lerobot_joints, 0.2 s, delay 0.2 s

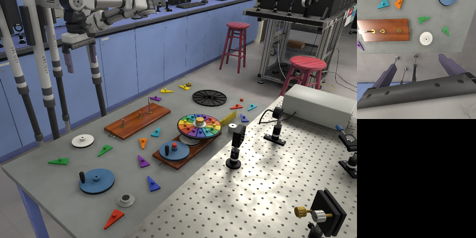R joints -14 110 74 113 -114 -96 -103, 525 -304 316, 0 0 -100, 0 -100 0, 110. Torso joints 635. Base. Camera 1287 -1043 693, -37 77 -52, 89 45 2
{"j1.pos": -14.3, "j2.pos": 109.5, "j3.pos": 73.8, "j4.pos": 113.2, "j5.pos": -114.4, "j6.pos": -96.3, "j7.pos": -103.0, "grip.pos": 100, "t1.pos": 634.9, "forward.pos": 0.0, "left.pos": 0.0, "turn_left.pos": 0.0}

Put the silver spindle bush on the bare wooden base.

{"j1.pos": -14.3, "j2.pos": 109.5, "j3.pos": 73.9, "j4.pos": 113.1, "j5.pos": -114.4, "j6.pos": -96.3, "j7.pos": -103.0, "grip.pos": 100, "t1.pos": 634.9, "forward.pos": 51.5, "left.pos": 76.4, "turn_left.pos": 0.0}
